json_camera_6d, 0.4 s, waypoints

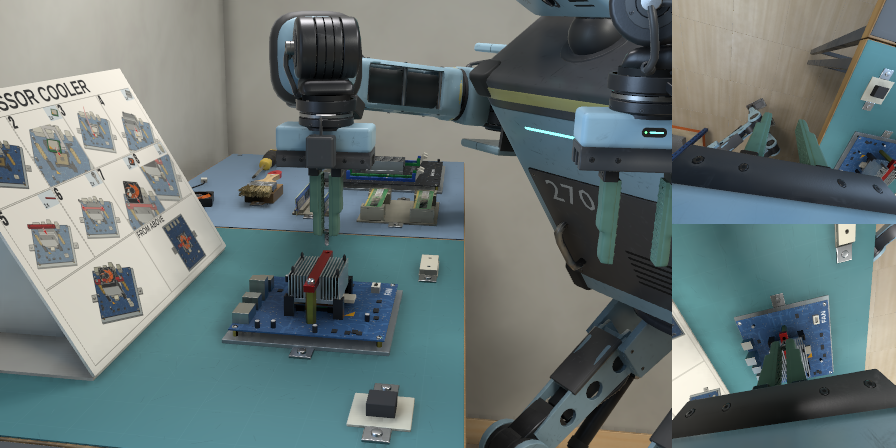R -11 1 898, 0 96 27, 99 4 -16, 8. L 260 22 650, 0 96 28, -99 -5 15, 34. Base. Camera 348, 1 -96 -28
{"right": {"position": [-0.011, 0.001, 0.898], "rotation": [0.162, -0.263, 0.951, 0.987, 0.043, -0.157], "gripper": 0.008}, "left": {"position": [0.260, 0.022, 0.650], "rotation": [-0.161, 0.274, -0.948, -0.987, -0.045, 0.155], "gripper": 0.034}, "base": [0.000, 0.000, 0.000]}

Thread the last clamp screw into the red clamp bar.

{"right": {"position": [-0.011, 0.007, 0.900], "rotation": [0.092, -0.265, 0.960, 0.996, 0.024, -0.089], "gripper": 0.000}, "left": {"position": [0.260, 0.022, 0.650], "rotation": [-0.161, 0.268, -0.950, -0.987, -0.049, 0.153], "gripper": 0.034}, "base": [0.000, 0.000, 0.000]}
